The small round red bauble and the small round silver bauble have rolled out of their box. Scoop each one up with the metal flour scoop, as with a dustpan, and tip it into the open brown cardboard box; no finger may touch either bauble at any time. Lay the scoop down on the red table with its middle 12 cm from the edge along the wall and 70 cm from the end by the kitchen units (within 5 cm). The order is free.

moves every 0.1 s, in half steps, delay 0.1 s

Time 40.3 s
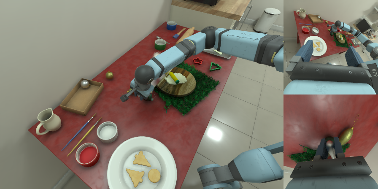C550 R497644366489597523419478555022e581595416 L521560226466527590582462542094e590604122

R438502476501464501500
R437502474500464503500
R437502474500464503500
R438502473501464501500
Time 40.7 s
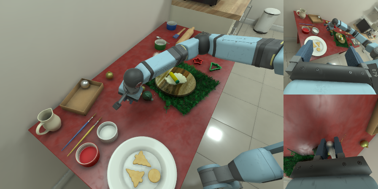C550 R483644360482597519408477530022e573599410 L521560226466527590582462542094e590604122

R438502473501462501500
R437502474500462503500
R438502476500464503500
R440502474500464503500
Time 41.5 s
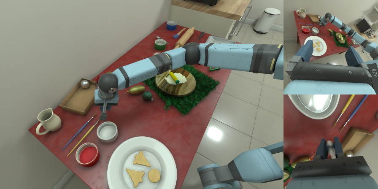C550 R456646348473596505406475476022e556602393 L521560226466527590582462542094e590604122

R443502477494466500500
R457500483486474497500
R473498492478486491500
R487492501475494485500
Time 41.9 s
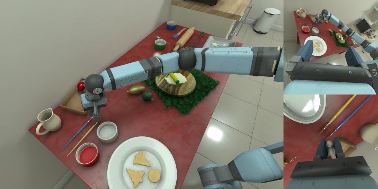C550 R444646343474596493415474454022e549601383 L521560226466527590582462542094e590604122

R493488507475498485500
R493482510473500487500
R491478514474502484500
R493474515474502484500
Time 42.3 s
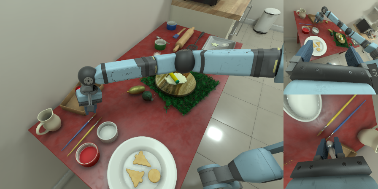C550 R441644344486595472413474457022e546600378 L521560226466527590582462542094e590604122

R493468513474500484500
R497458506472500482500
R502452496471500484500
R504452493471500484500 L501500499
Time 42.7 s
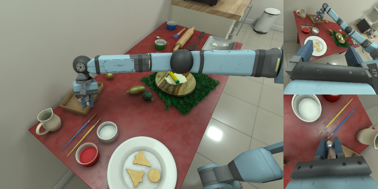C550 R440637346498588452410478463022e541595372 L521560226466527590582462542094e590604122

R504454493472500482500
R503462494478500485500
R502474496486500491500
R501486499493500496500
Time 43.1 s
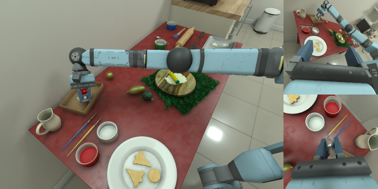C550 R441627345508576435407482467022e537590366 L521560226466527590582462542094e590604122

hold
hold
R504480507
R510460516504500502500
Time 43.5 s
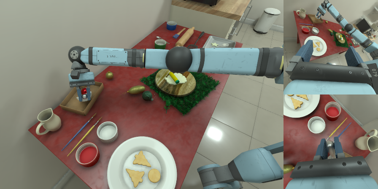C550 R441626345510573432407483468022e536588365 L521560226466527590582462542094e590605122

R522446534508498503500
R533446552511498503500
R544474569514498506500e545520576
R550506582517498506500e553526579
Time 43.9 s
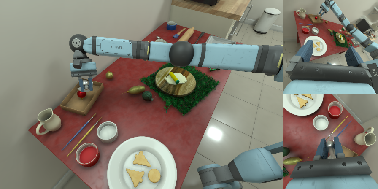C550 R445615352509577437407483466022e541588376 L521560226466527590582462542094e590605122

R553526588520498506500
R554530586520498506500
R556532585520498506500
R553534585520498506500
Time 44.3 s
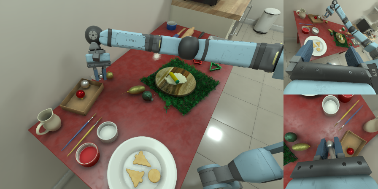C550 R457619370505586449409483463022e553593394 L521560226466527590582462542094e590605122

R552534586520498506500
R552532586520498506500
R552532586520498506500
R553532585520498506500
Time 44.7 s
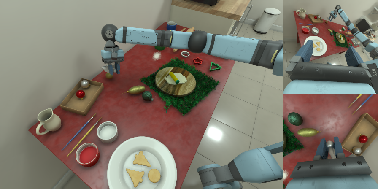C550 R468627389502592462410485459022e567593408 L521560226466527590582462542094e590605122

R553532585520498506500
R552532586520498506500
R552532586520498506500
R553532585520498506500
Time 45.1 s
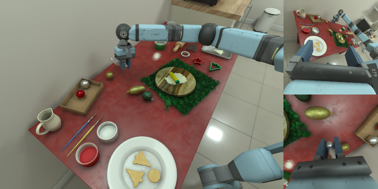C550 R480634408497597476412486455022e581590418 L521560226466527590582462542094e590605122

R553532585520498506500
R552534583518500508500
R548548576518500508500
R541562566517498506500
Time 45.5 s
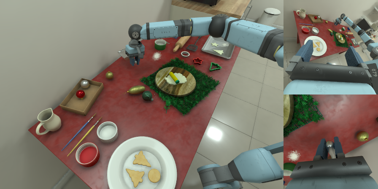C550 R491642427492599490413488452022e594583426 L521560226466527590582462542094e590605122

R529574547511498503500
R518576530507500502500
R508562514
R503542506503500503500
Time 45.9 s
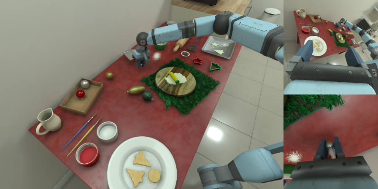C550 R498657438490599498414490451022e598583428 L521560226466527590582462542094e590605122

R501520501
hold
hold
hold
R500500500499500499530
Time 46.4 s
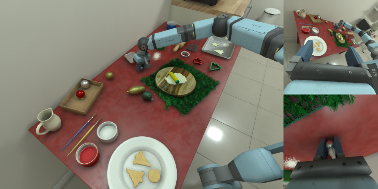C550 R498663439488599499414490451022e598585427 L521560226466527590582462542094e590605122

hold
hold
hold
hold
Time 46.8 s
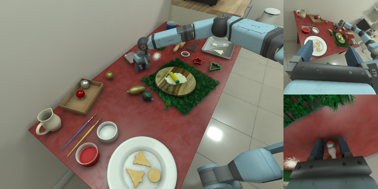C550 R498663439489599499414490451052e597585427 L521560226466527590582462542094e590605122

hold
R500490500
R503472500
R507448499
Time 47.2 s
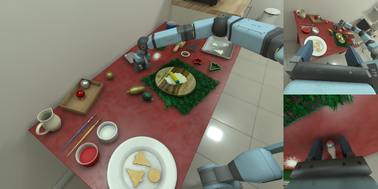C550 R498662439489599499414490451052e598585427 L521560226466527590582462542094e590605122

R511430495
R520422486
R530422471
R538426458
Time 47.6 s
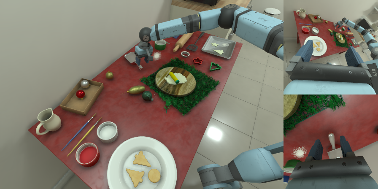C550 R502646437489599499414490451052e602575430 L521560226466527590582462542094e590605122

R541432453500500500500
R535446458
R526460470
R516476482
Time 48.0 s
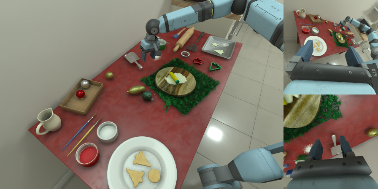C550 R510633427489599499414490451052e611561433 L521560226466527590582462542094e590605122

R507490493
hold
hold
hold
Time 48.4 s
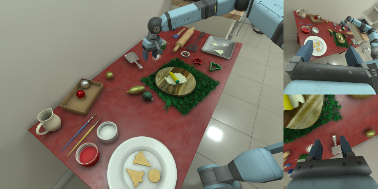C550 R512631426489599499414490451052e613557433 L521560226466527590582462542094e590605122

hold
hold
hold
hold
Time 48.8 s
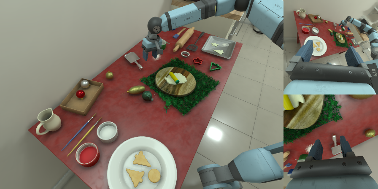C550 R512631426489599499414490451052e613557433 L521560226466527590582462542094e590605122

hold
hold
hold
hold
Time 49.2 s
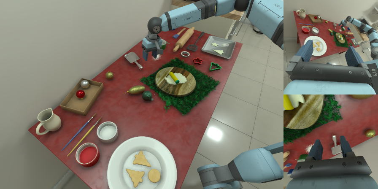C550 R512631426489599499414490451052e613557433 L521560226466527590582462542094e590605122

done
